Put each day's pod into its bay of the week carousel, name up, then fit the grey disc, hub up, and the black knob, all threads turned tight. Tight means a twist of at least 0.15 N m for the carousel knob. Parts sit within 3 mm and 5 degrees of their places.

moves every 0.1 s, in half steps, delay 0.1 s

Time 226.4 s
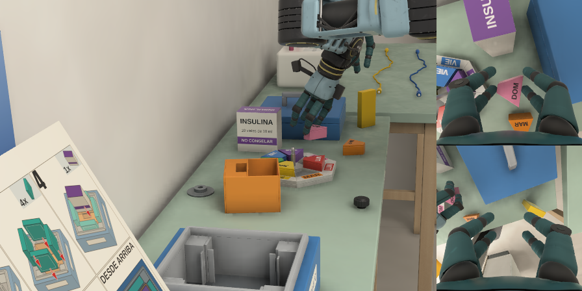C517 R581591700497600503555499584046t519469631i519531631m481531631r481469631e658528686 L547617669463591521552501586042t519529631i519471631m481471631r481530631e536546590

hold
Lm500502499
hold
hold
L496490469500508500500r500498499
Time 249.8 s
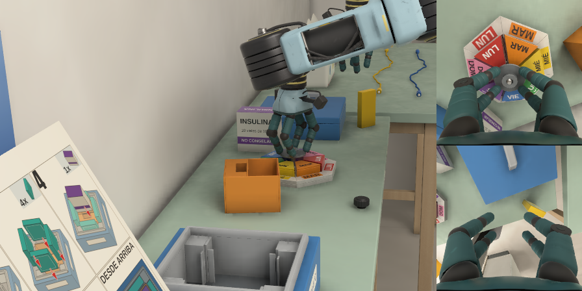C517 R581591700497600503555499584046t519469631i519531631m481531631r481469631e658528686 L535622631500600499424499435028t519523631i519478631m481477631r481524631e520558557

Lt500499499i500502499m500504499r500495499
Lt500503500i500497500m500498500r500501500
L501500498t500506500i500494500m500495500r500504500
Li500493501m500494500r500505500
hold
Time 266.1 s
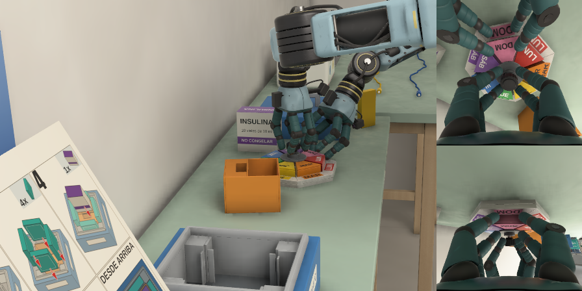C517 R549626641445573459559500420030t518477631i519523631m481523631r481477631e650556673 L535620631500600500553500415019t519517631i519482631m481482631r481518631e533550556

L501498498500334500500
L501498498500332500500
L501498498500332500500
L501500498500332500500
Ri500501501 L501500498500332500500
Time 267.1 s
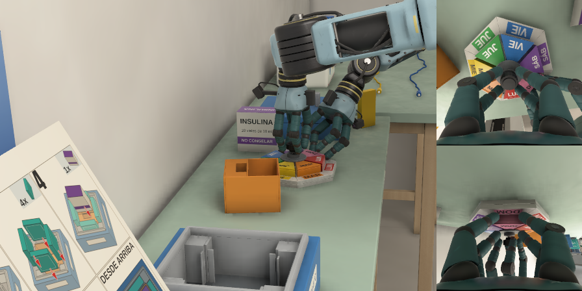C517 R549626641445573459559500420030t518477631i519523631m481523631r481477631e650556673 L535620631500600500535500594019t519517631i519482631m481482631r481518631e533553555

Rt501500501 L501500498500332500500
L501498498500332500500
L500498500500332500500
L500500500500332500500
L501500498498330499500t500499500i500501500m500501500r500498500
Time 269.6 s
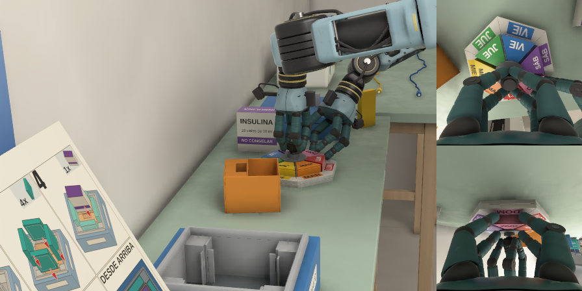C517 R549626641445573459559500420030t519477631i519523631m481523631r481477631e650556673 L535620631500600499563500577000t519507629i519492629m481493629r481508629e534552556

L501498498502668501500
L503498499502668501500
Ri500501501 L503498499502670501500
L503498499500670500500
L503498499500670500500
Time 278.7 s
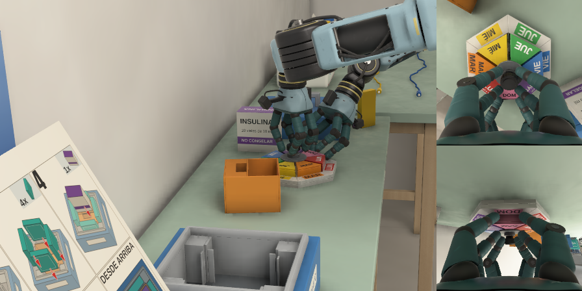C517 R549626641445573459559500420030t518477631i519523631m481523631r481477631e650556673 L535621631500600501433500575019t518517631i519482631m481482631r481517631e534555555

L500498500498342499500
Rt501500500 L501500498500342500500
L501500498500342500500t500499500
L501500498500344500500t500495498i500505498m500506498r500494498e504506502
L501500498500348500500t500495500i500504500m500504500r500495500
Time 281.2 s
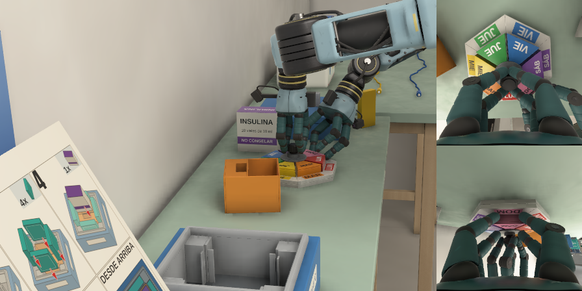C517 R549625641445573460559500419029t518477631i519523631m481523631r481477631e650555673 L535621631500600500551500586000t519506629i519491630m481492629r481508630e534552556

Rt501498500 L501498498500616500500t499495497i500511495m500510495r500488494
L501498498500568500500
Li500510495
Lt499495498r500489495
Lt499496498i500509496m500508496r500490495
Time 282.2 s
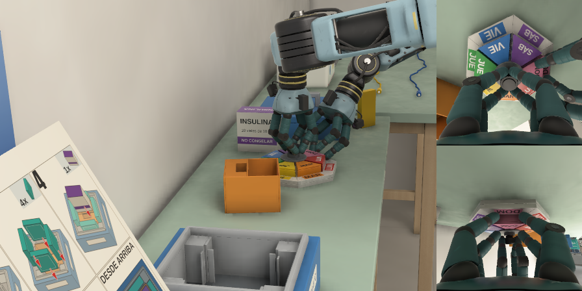C517 R549625641445573459559500420030t519477631i519523631m481523631r481477631e650555673 L535621631500600500591500541000t519507629i519491629m481492629r481508630e534551556

L501498498500596500500
L500498500500604500500t500494497i500511495m500510495r500488494
L501498498500608500500t500493497i500513494m500512494r500486493
Rt500498501 L501498498500610500500t499494498i500511495m500510495r500488494
Ri500501501 L501498498500610500500t499496499i500509496m500508497r500489496
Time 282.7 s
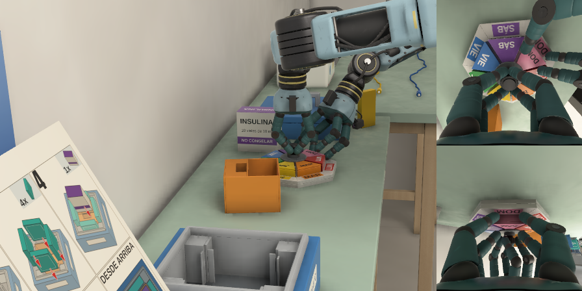C517 R549626641445573460559500420030t519477631i519523631m481523631r481477631e650555673 L535621631500600500598500482000t520506629i519491629m481494629r481508629e533551556

L501498498500610500500t499496499i500510496r500490496
L501498498500606500500m500506497
L503498499500578500500
Rt500498500 L503496499500548500500t498501500i500509497m500503499r500492497
Lt498501501i500507498m500501500r500493498
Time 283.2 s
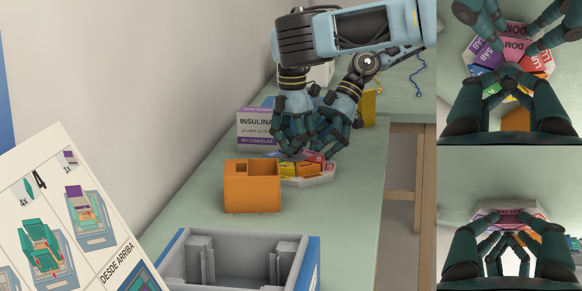C517 R549625641445573460559500420030t519477631i519523631m481523631r481477631e650555673 L535621631500600500565500424000t520501628i519490630m481497627r481508630e533550556

Lt498503501i500505498m500498501r500495498
L503498499t498504502i500504499m500497502r500496499
Li500503499m500496502r500497499
Lt498505502i500503499m500496502r500497499
Ri500501500 Lt498507502i500500499m500493502r500500499
Rt500500501 Lt498513503i500495500m500488502r500506500
Lt498517502i500492500m500485502r500510500
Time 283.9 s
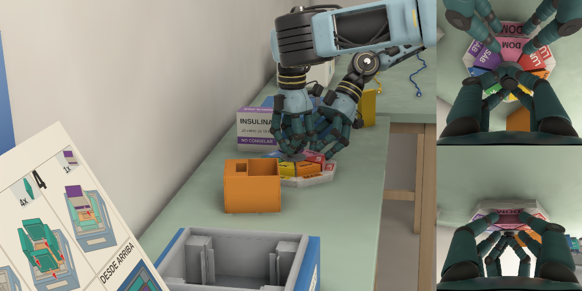C517 R549626641445573459559500420031t518476631i519523631m481523631r481477631e650555673 L535621631500600500563500422000t521503629i519488631m481496629r481510631e533550556

Lt499515502m500486502r500510501
Lt499508500i500495500m500489501r500507500
Rt501500500 Lm500496500r500503500
Lt499500500
Lm500501500
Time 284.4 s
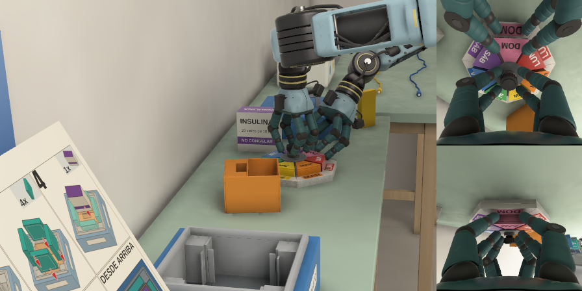C517 R549625641445573460560500420031t519477631i519524631m481523631r481477631e650555673 L535621631500600500563500422024t518520631i519480631m481480631r481520631e533550556

Rt501500500 Lt500499500m500501500
Rt501500500
Rt501500500i500500501
Rt500500499
Ri500499500
hold
R503500499 L501494498
R509476504 L501474498
R515446510t500500501 L500446496500498500500
R527404518 L496416485500490500500
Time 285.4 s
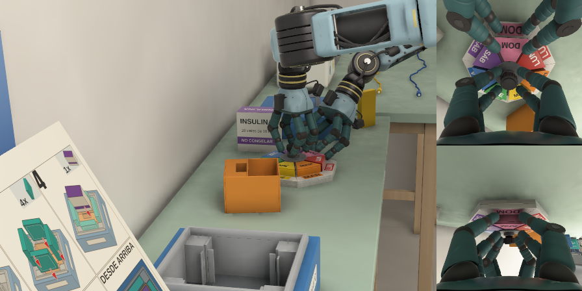C517 R549625642445573459559500420030t519477630i519523631m481523631r481477631e650555673 L535620631500600500562500422024t518520631i519480631m481480631r481520631e533549556

R537376523 L494400472500482500500t500506500i500494500m500494500r500506500
R540374522 L487404455500470500500t500510500i500490500m500490500r500510500
R537386521 L481418444500462500500
R526416515 L480436434498456499500i500494500
R517442511 L476450432498454499500
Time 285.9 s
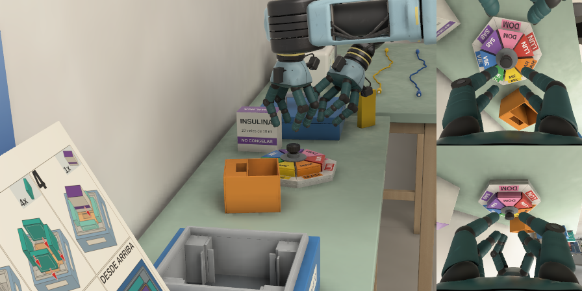C517 R555605646445573460559501419030t519477631i519523631m481523631r481477631e659545678 L533604626500600501572501431039t518528631i519473631m481472631r481528631e529542549

R509466504 L478464437498458499500
L482474446498464499500
R503492499500498500500 L488484458498474499500
R503496499 L492490471498482499500
L497494483500488500500
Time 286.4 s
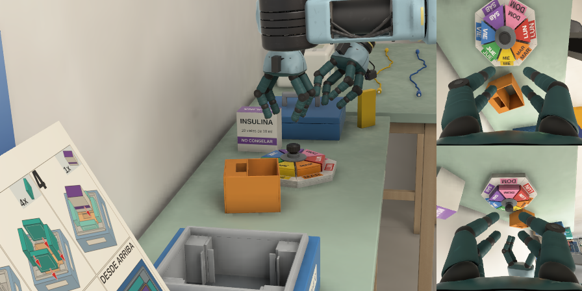C517 R557598647445573460560500420030t519477631i519523631m481523631r481477631e662542679 L529597614500600500588500453043t518530631i519470631m481470631r481530631e525539537

L500496491500494500500
hold
L501498498
hold
hold
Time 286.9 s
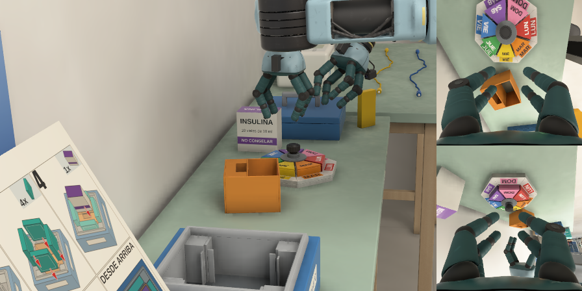C517 R557598648445573459560500420030t519477631i519523631m481523631r481477631e662542679 L529596613500600500590500456043t518530631i519470631m481470631r481530631e525539536

hold
hold
hold
hold
hold
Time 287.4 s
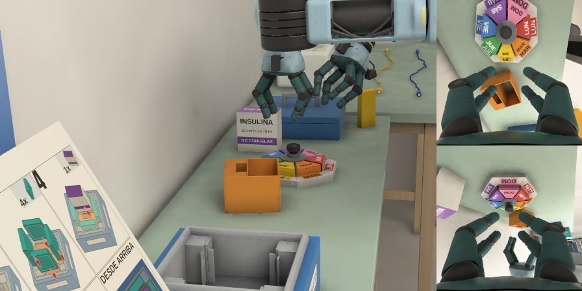C517 R557598648445573459560500420030t519477631i519523631m481523631r481477631e662542679 L529596613500600500590500456043t518530631i519470631m481470631r481530631e525539536

done
